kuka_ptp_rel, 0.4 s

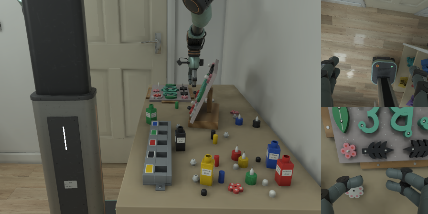R joints -27 50 88 51 -61 2, 270 -518 59, -1 0 -100, 100 -7 -1, 37, tips 0 -27 130, 12 27 131, -12 26 131. L joints 35 -7 79 -6 -115 91, 579 187 287, 0 0 -100, 0 -100 0, 126, tips 0 75 145, 12 -74 147, -12 -74 147. Torso joints 930. Base. Camera -1062 -294 420, 94 -4 -33, -5 -100 0

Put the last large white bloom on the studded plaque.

R: PTP_REL {A1 -5.16, A2 2.75, A3 -9.95, A4 10.05, A5 10.32, A6 -6.46}
R: GRIP(37.3)
L: PTP_REL {A1 0.03, A2 0.08, A3 -0.08, A4 0.10, A5 0.04, A6 0.00}
